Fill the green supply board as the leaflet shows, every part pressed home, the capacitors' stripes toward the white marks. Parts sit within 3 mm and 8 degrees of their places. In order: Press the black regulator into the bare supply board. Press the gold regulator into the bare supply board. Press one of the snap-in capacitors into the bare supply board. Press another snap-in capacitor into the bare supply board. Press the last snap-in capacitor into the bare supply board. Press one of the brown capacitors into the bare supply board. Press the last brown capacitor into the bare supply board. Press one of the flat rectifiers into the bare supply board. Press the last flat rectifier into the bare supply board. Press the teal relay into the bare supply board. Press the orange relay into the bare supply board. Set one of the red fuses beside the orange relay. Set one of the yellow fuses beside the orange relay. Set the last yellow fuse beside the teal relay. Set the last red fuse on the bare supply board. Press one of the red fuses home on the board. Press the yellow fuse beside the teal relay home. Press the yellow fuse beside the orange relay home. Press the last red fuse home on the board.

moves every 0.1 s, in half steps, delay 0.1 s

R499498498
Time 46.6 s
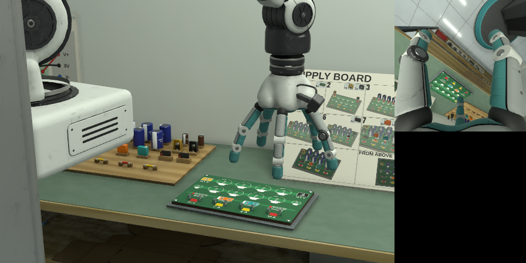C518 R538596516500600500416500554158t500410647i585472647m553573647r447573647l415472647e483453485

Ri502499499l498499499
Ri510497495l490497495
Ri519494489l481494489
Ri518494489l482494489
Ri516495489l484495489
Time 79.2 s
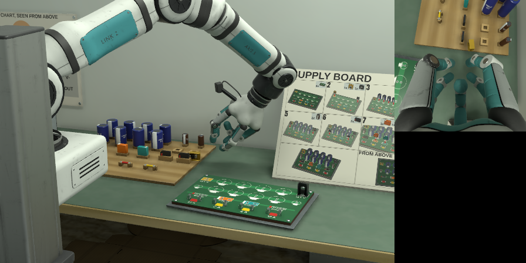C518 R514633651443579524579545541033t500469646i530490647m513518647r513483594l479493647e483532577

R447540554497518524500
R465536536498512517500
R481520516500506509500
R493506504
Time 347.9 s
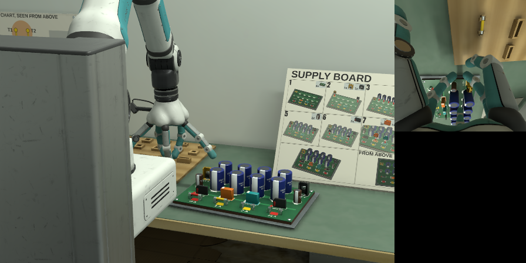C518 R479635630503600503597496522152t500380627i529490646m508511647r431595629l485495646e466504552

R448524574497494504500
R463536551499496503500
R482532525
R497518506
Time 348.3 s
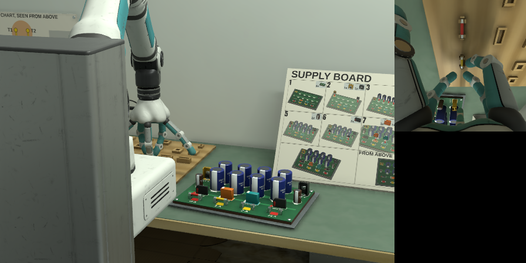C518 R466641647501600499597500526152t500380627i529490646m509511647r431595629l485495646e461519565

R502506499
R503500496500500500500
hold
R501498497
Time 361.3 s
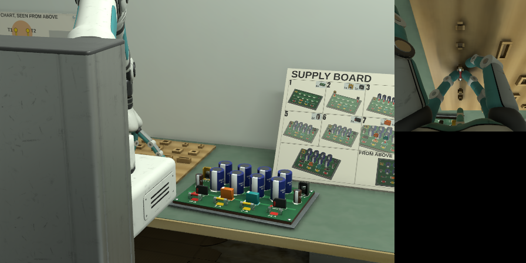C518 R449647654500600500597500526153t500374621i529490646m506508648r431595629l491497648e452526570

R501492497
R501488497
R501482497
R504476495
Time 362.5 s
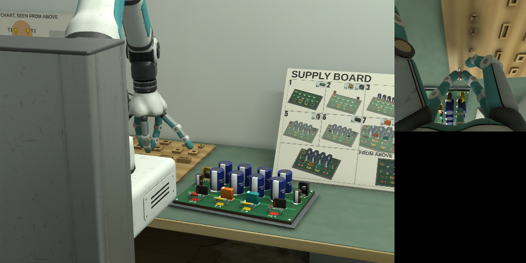C518 R469632635502600504597497524153t500374621i529490646m506507648r431595629l490497648e462504554

R596498412505502497500
R596498412504502495500
R596498412504502495500
R596498412504504495500
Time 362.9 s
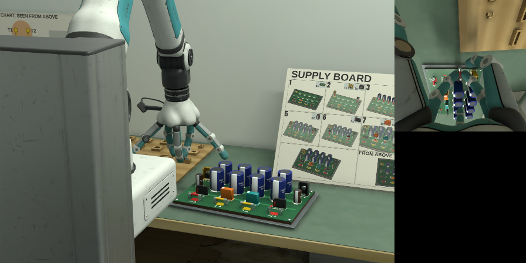C518 R491632616503600508597495523153t500374621i529490646m506507648r431595629l490497648e470496542

R596500412
R596500412504502498500
R596498412505502497500
R596498412504502495500
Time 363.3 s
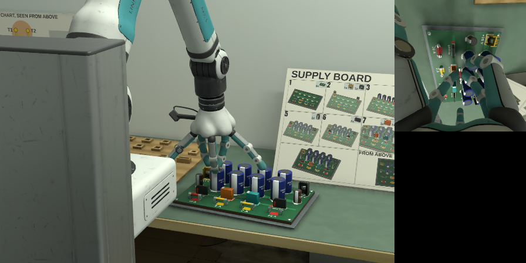C518 R512632597505599512598493521153t500374621i529490646m506507648r431595629l490497648e478491532

R595502415504502495500
R588514418505502497500
R580526427504504498500
R556540446501502497500
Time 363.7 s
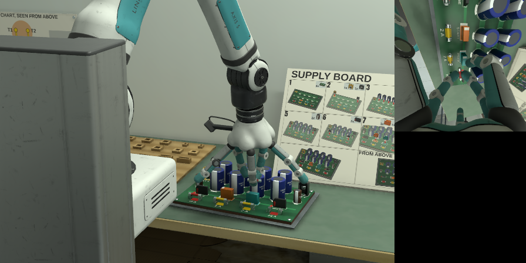C518 R533633579507598516598490519153t500374621i529490646m506507648r431595629l490497648e486490524

R532548470501500497500
R513536486
R503520496
R499506498
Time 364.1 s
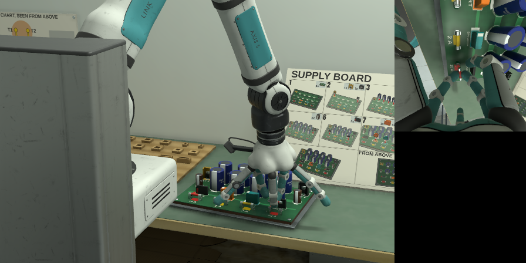C518 R541642571508598517598489518153t500374621i529490646m506507648r431595629l490497648e495494525

hold
R499498498
hold
hold
hold
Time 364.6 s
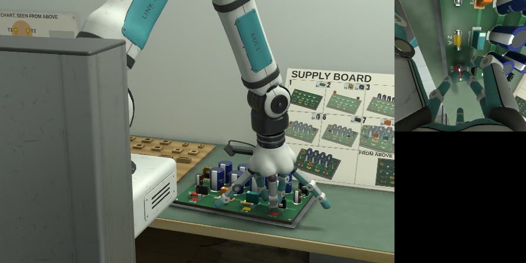C518 R541643571508598517598488518153t500374621i529490646m506507648r431595629l490497648e495495525

R499498498497506504500
R499498498494512505500
R500498500494514505500
R499500498495512507500
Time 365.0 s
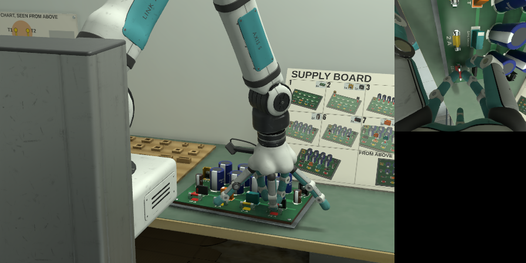C518 R541643571507599514599491513153t500374621i529490646m506507648r431595629l490497648e495495526

R499502498496508505500
R499506498
R499508498500500500500
R499508498
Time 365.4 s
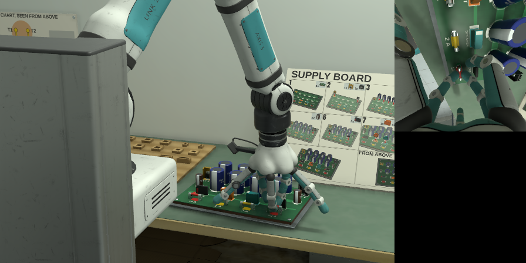C518 R541644571505599511600494508153t500374621i529490646m506507648r431595629l490497648e496496527

R499506498
hold
R499500498
hold
hold
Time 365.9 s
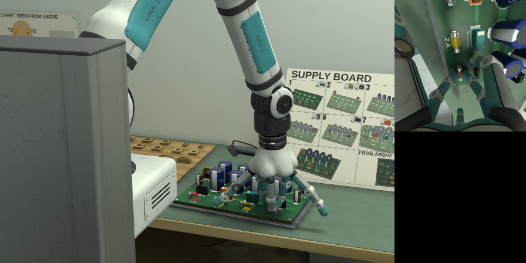C518 R541645571505599511600494508152t500374621i529490646m506507648r431595629l490497648e497497528

R499496498
R499492498
hold
hold
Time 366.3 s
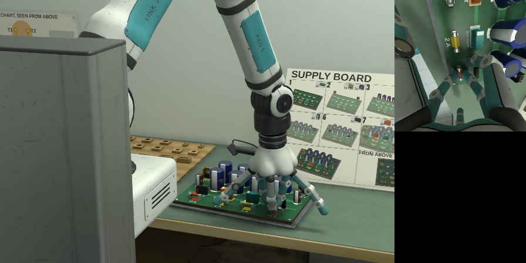C518 R541645571505599511600494508152t500374621i529490646m506507648r431595629l490497648e497497527

R499502498
R499504498
R499504498
hold
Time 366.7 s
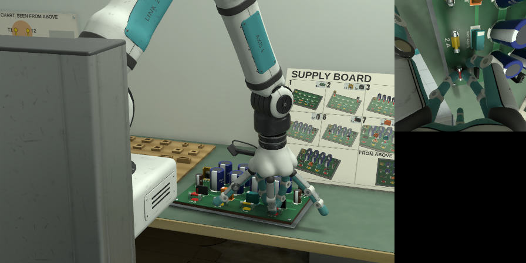C518 R541645571505599511600494508152t500374621i529490646m506507648r431595629l490498648e497497528

R499500498
hold
hold
Rm502502501l497499500
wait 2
Rm501503501
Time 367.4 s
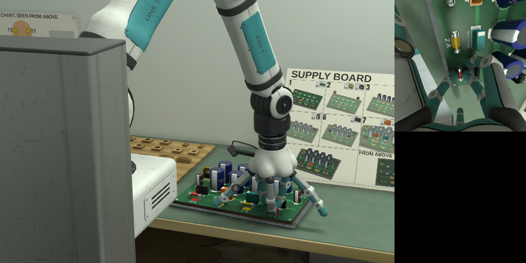C518 R541646571505599511600494508154t500374621i529490646m508509649r431595629l487497648e497497528

hold
Rm501503501l497499500
hold
Rm502502501l497498500
Rm502502501l497498500
Rm502502500l498499500
